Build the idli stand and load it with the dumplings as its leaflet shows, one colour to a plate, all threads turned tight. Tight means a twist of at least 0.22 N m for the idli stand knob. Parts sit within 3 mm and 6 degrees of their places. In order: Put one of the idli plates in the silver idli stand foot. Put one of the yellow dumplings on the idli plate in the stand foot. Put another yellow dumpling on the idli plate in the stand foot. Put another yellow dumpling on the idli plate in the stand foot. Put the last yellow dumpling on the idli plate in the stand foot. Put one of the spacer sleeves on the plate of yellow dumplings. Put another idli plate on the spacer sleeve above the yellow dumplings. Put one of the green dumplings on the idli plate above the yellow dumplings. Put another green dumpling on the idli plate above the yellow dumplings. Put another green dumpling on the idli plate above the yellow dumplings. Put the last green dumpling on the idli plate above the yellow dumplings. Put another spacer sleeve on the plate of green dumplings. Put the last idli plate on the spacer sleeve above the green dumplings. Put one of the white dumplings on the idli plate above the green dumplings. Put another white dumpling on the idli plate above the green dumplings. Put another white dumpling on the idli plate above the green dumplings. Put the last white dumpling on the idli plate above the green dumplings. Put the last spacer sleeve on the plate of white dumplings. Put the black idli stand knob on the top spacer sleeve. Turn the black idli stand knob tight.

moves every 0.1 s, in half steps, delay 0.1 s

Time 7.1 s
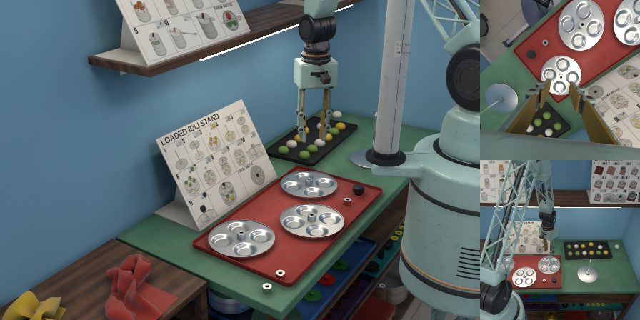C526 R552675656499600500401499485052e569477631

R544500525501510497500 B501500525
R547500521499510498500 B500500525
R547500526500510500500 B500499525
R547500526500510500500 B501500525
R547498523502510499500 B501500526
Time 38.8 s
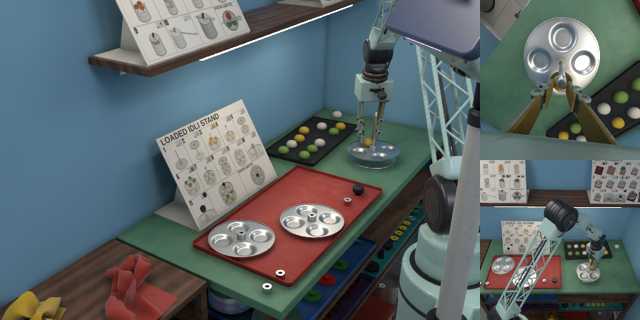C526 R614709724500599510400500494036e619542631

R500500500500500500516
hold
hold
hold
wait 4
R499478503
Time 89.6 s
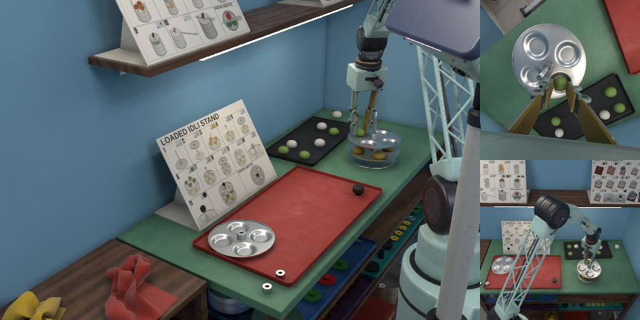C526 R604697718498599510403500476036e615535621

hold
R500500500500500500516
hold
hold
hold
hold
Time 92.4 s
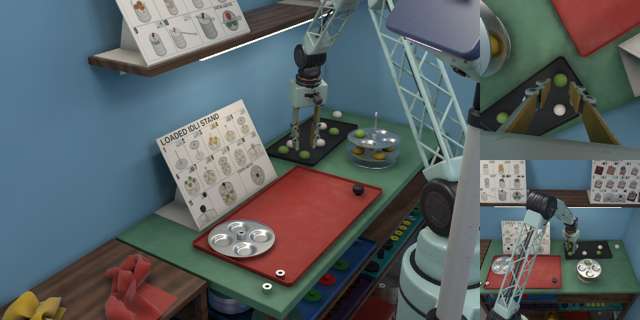C526 R553709715498599510403501476052e586544627

R500514500
R500528500
R501534502
R500530500
R500520500
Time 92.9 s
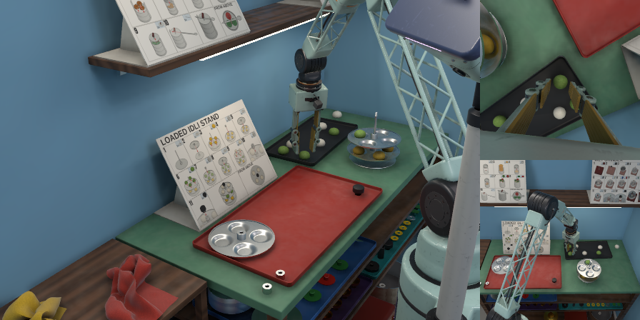C526 R553713715498599510403500476052e586546629

R500510500
R500502500
hold
hold
hold
R500500500500498500484
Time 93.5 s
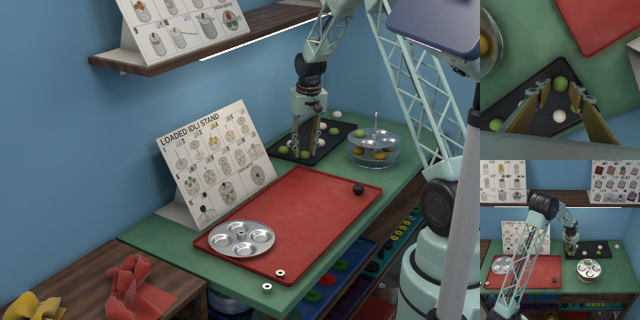C526 R553716715498599510403500476052e585547631

hold
hold
hold
hold
hold
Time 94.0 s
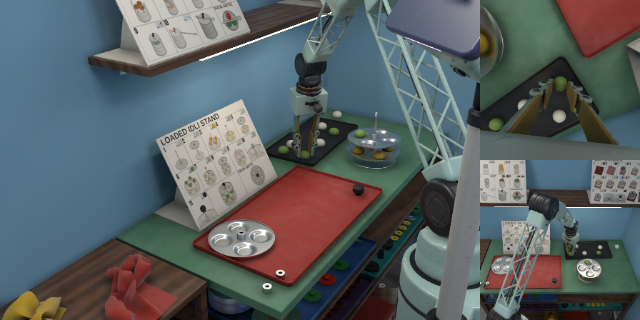C526 R553716715498599510403500475039e585547631

hold
hold
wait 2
R505478497
R514456493
R540442482
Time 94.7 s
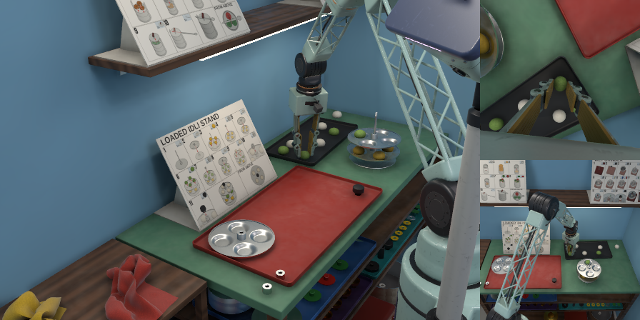C526 R553715715498599510403500476037e586546630

R566444471
R583446465
R588450462
R588456462
R590454461
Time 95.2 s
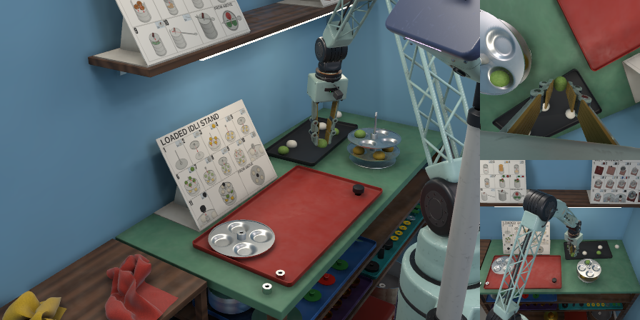C526 R570700708497599511403499475037e598534617

R588452462
R589454464
R592458465
R596462472
R601474483
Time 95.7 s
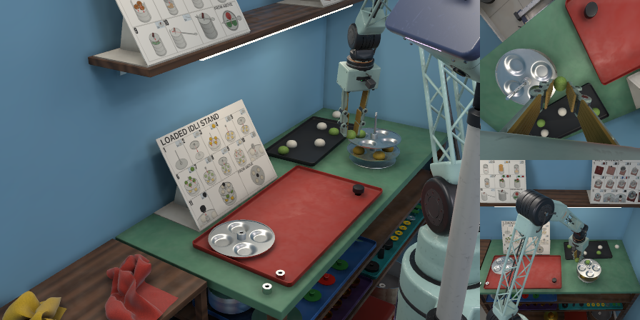C526 R594688698496599511403499475037e612524603

R604488497
R601510514
R592524527
R571532529
R549530522
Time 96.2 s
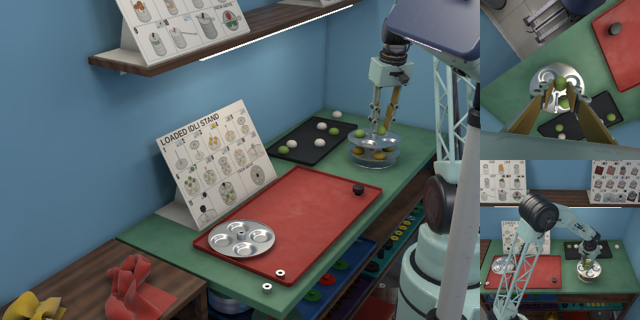C526 R620687698496599510403498475037e624524602

R526520512
R510514506
hold
hold
hold
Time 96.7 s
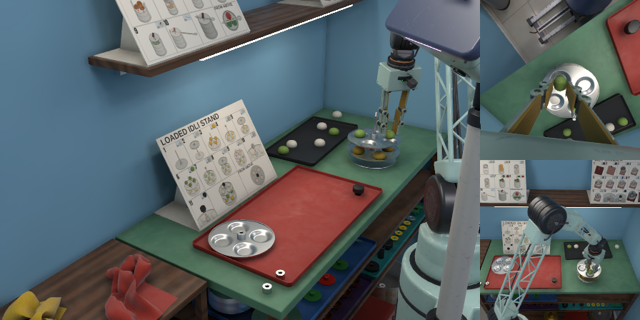C526 R627692701497599510403499475037e627526607

R500516500
R502532499
R500530500
R499514498
R500502500502500499500
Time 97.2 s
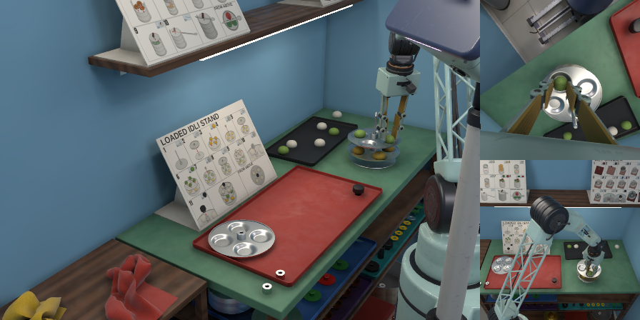C526 R627696701497599510403500476037e627528610

hold
hold
hold
R500500500500500500515
hold
hold
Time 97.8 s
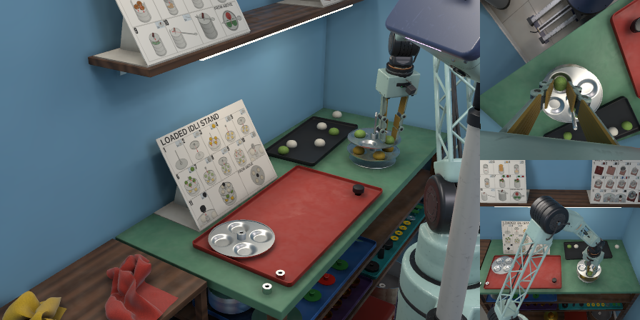C526 R627697701498599510403500476037e626528610

hold
hold
hold
R503478501
R511456504
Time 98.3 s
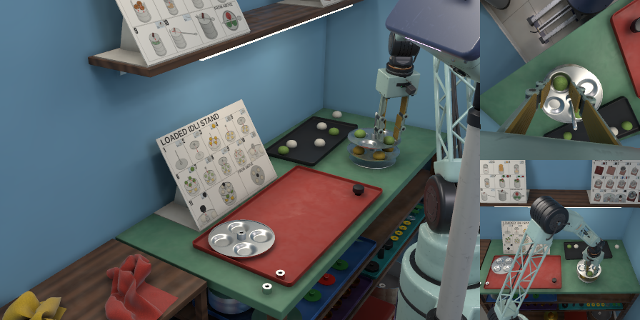C526 R627696701498599510403500476052e626528610

R539454516500502500500
R563470536
R547488566498504501500
R512496590498504501500
R477508601499504498500
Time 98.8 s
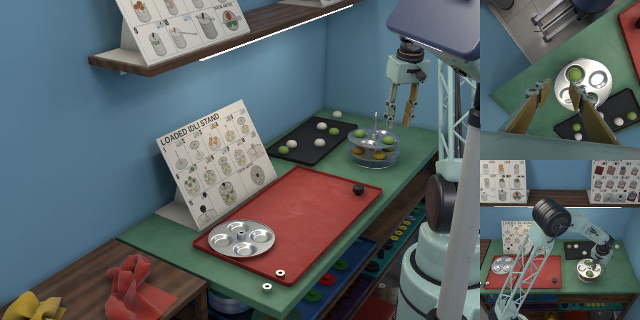C526 R636687711497599510403499477052e631528610

R457510598502504499500
R441516592504504498500
R436522586
R429528581504502500500
R428530579505504502500
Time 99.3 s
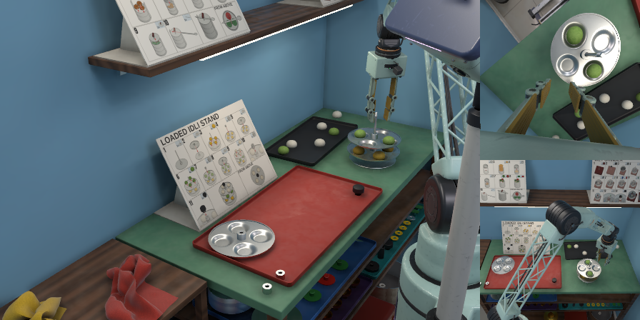C526 R623691736498600508402500480052e625540629

R426534575
R425534574504502500500
R425536574504504500500
R425536574
R427536573504502503500
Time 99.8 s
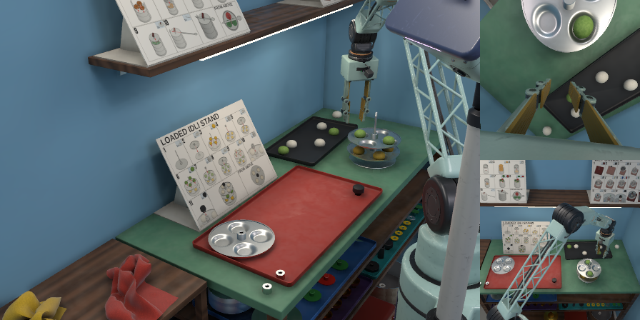C526 R604700755499600508401501484052e615554645

R430534569505502502500
R443534556505502502500
R459530539
R479522522
R492514506
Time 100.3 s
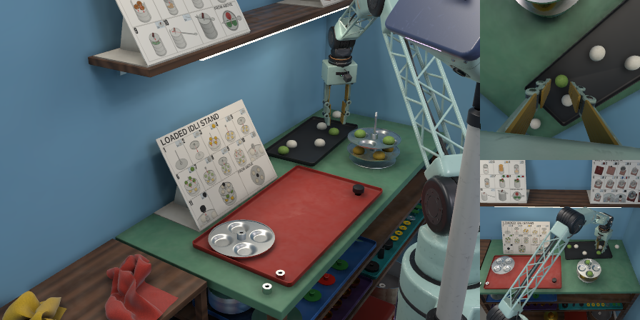C526 R590708770500600509401501485052e606569658

R497504499504502503500
hold
hold
R500514500
R500528500
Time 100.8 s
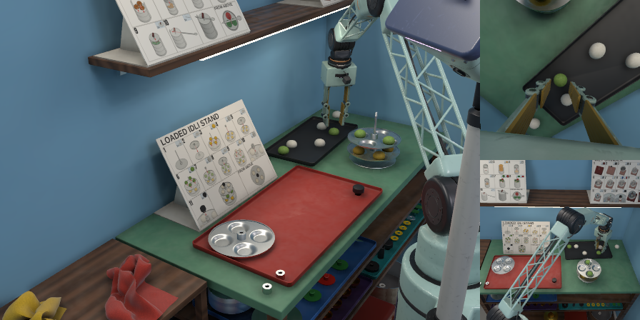C526 R589709770499599510401500486052e606569658

R497534499
R497530499
R498520501
R500510500
R500502500
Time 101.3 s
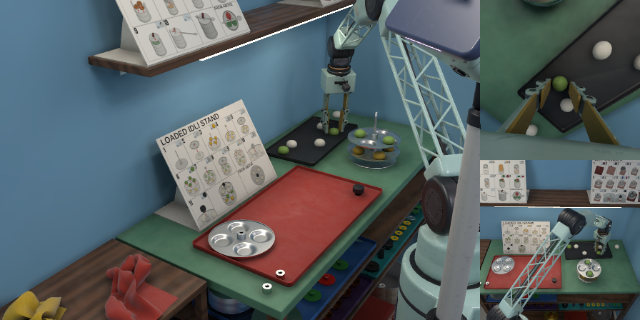C526 R589716770499599510401500486052e605572660

R500500500
hold
hold
R500500500500498500484
hold
R500500500500500500500
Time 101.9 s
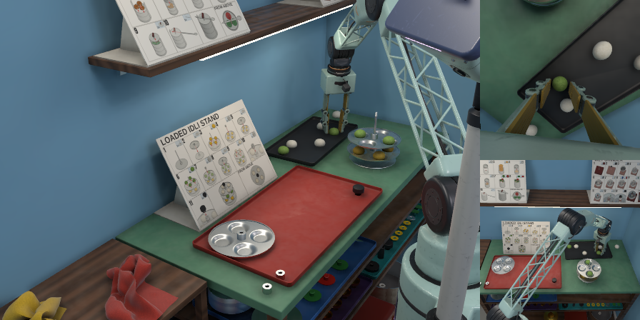C526 R589716770498599510401500485052e605572660

hold
hold
hold
hold
hold
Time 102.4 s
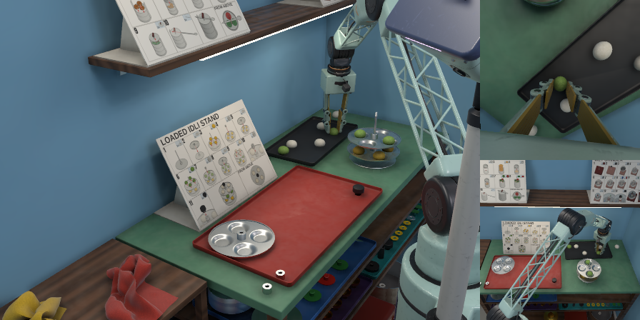C526 R589716770498599510401500485037e605572660

R504478494
R511456486500502500500
R528440461500504500500
R545448437500506500500
R545460437
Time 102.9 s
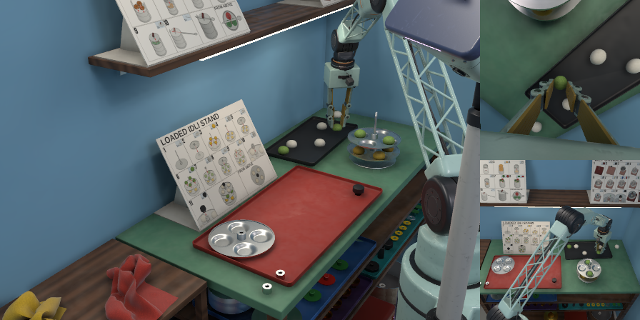C526 R593708764499599511401500487036e607566656

R524478468498502501500
R505498493
hold
hold
R500500500500500500500
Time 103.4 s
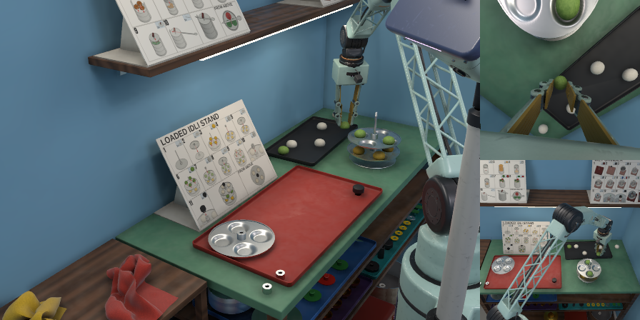C526 R598703758498599511401500489036e611557649

hold
hold
hold
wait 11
R512490480500502500500
R529478459500504500500
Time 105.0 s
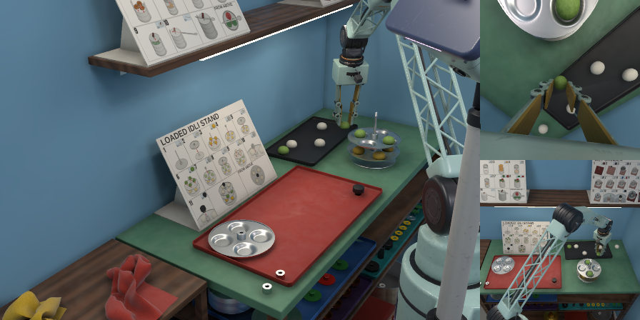C526 R598703758498599511401499489036e611557648

R545462439502506499500
R554460426499506498500
R559458417497506499500
R561458416496508500500
R564464414496508500500
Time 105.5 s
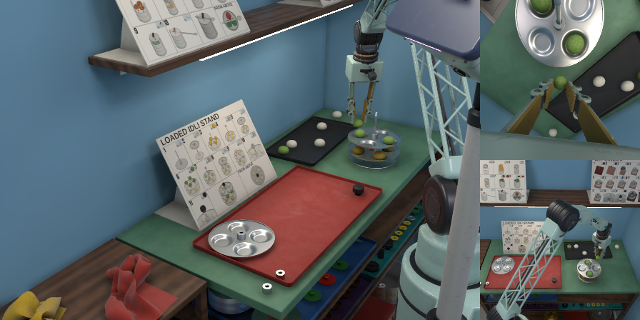C526 R609695742499599513400500494036e617544634

R561472416495508498500
R550490430495506498500
R536506451495504498500
R520514477
R505508493
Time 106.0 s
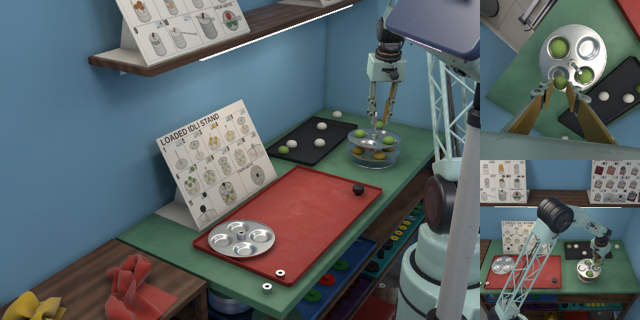C526 R623690722499599512400499500036e624533619

R500504500
hold
hold
hold
R498518501
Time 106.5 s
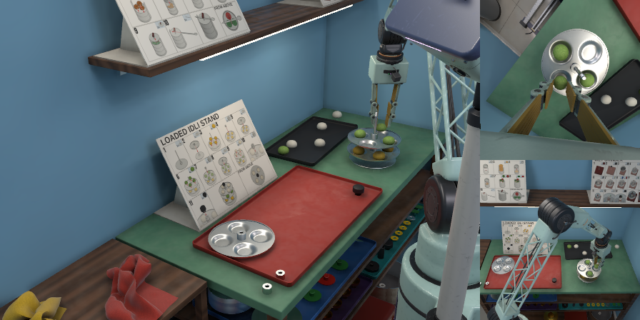C526 R624691721500599511400500500036e624534620

R498532501
R500530500
R502512499
R500504500
hold
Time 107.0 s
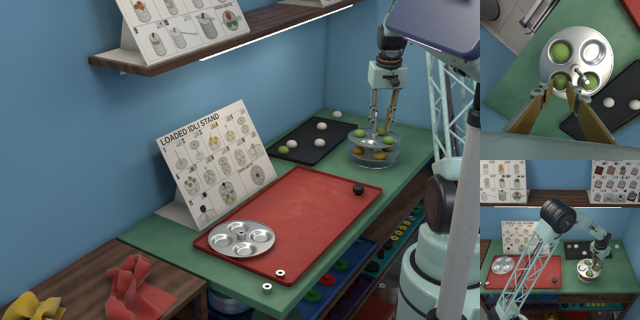C526 R624696721500599510400500500036e624535623

hold
hold
R500500500500500500516
hold
hold
hold
